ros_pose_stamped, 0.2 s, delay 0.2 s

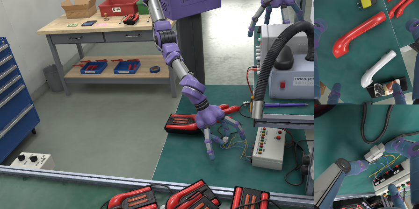R 833 -332 29, 41 25 -88, 66 59 47, 80, tips 0 -8 177, 63 0 180, 0 92 179, -138 0 162. L 738 14 423, 0 0 -100, -36 -93 0, 195, tips 0 110 179, 110 0 179, 0 -110 179, -110 0 179. Camera 1725 -931 926, -80 29 -53, 41 90 -13
right_pose: {position: {x: 0.8328, y: -0.3323, z: 0.0294}, orientation: {x: 0.404, y: 0.880, z: 0.204, w: 0.139}}
right_gripper: {position: 0.0804}
right_thumb: {thumb_x: 0.0000, thumb_y: -0.0076, thumb_z: 0.1771}
right_index: {index_x: 0.0632, index_y: -0.0001, index_z: 0.1797}
right_middle: {middle_x: 0.0001, middle_y: 0.0923, middle_z: 0.1791}
right_ring: {ring_x: -0.1379, ring_y: 0.0003, ring_z: 0.1617}
left_pose: {position: {x: 0.7378, y: 0.0142, z: 0.4234}, orientation: {x: -0.983, y: 0.183, z: 0.000, w: 0.000}}
left_gripper: {position: 0.1954}
left_thumb: {thumb_x: 0.0000, thumb_y: 0.1098, thumb_z: 0.1788}
left_index: {index_x: 0.1099, index_y: 0.0000, index_z: 0.1788}
left_middle: {middle_x: 0.0000, middle_y: -0.1099, middle_z: 0.1788}
left_ring: {ring_x: -0.1099, ring_y: 0.0000, ring_z: 0.1788}

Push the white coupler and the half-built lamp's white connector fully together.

right_pose: {position: {x: 0.8306, y: -0.3305, z: 0.0241}, orientation: {x: 0.399, y: 0.883, z: 0.195, w: 0.153}}
right_gripper: {position: 0.0807}
right_thumb: {thumb_x: 0.0000, thumb_y: -0.0079, thumb_z: 0.1772}
right_index: {index_x: 0.0591, index_y: -0.0014, index_z: 0.1784}
right_middle: {middle_x: 0.0001, middle_y: 0.0921, middle_z: 0.1795}
right_ring: {ring_x: -0.1388, ring_y: 0.0003, ring_z: 0.1609}
left_pose: {position: {x: 0.7380, y: 0.0142, z: 0.4233}, orientation: {x: -0.983, y: 0.183, z: 0.000, w: 0.000}}
